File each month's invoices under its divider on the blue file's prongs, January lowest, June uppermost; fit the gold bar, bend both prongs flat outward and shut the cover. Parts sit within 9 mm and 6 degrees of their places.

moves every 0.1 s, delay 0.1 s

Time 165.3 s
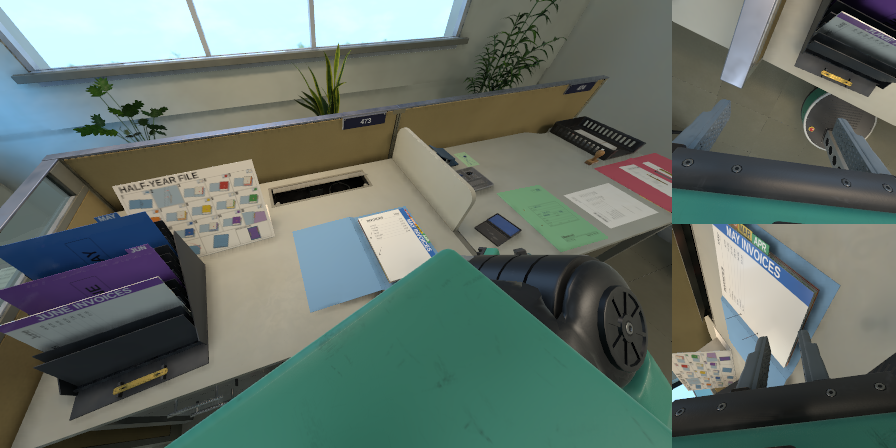C550 R592658344442564550549577459030e612617223 L328573246499600500583500556110e360523159 E466550

hold
R500501500
R500501500
hold
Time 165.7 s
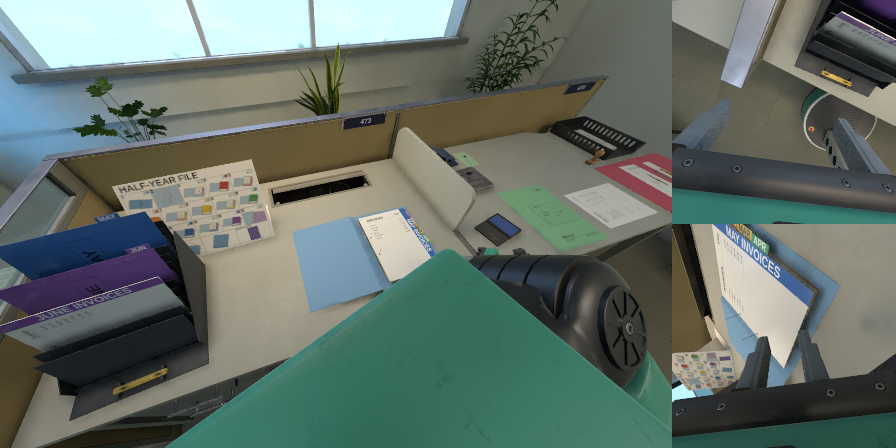C550 R591658344442564550549577459030e612618223 L328573246499600500583500556110e360523159 E466550

hold
hold
R478493501504494500479
R456486503508488500500
R445481504510485500500
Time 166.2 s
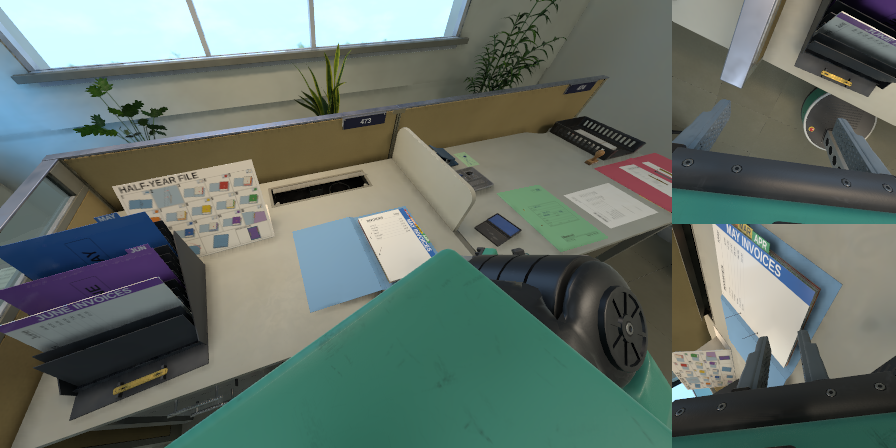C550 R585656344439562549551578465010e611619224 L328573246499600500583500556110e360523159 E466550

R445481504510485500500
R445482503509485500500
R445482503509484500500
R446481503510484501500
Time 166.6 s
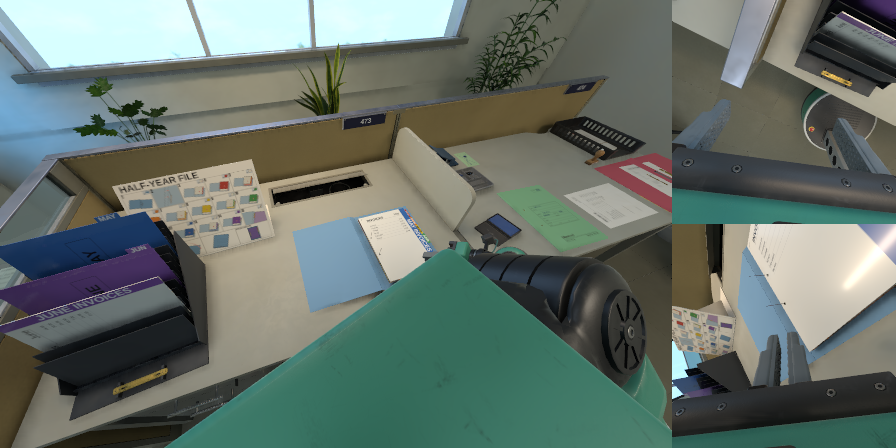C550 R562649345429556543557581488008e611623230 L328574246499600500583500556110e360523159 E466550

R446482503510485501500
R446482503510485501500e497516529
R446481502510484500500e497517534
R447481502510485500500
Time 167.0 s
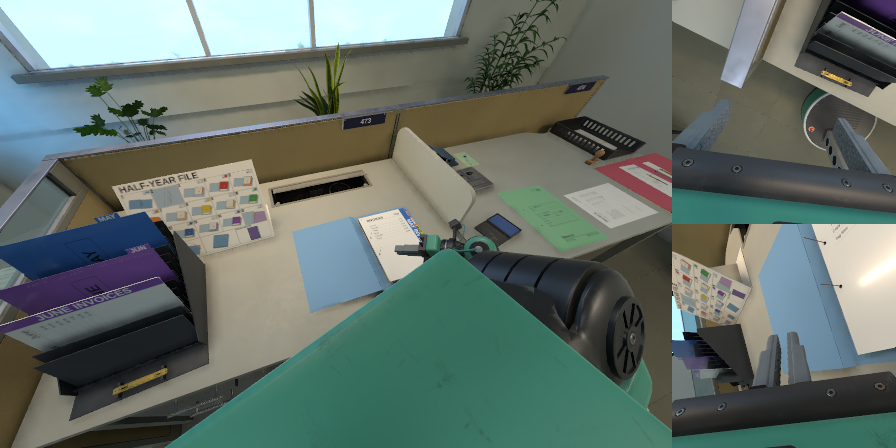C550 R539641347420550534557581513008e611630242 L328574246499600500583500556110e360523159 E466550

R447482502509485500500
R447482502509485501500
R447482502510484501500
R447482502510485500500
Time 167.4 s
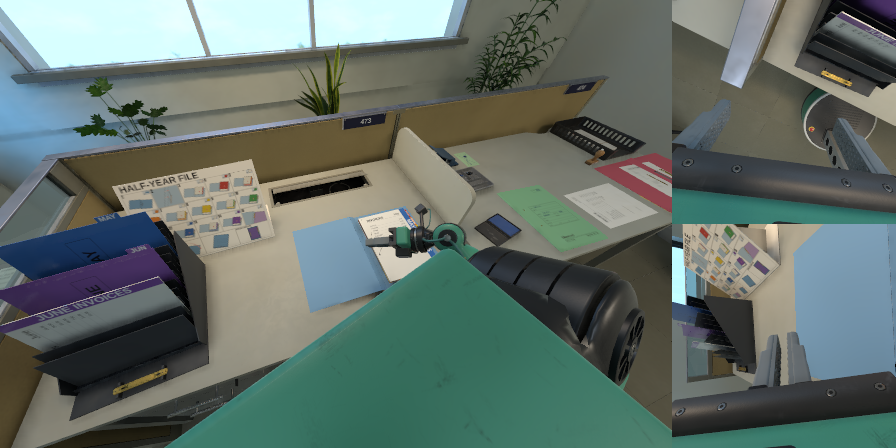C550 R516634347414546522551578536008e608636261 L328574246499600500583500556110e360523159 E466550

R447482502509485500500
R447482502509485500500
R447482502510484501500
R447482501510484501500
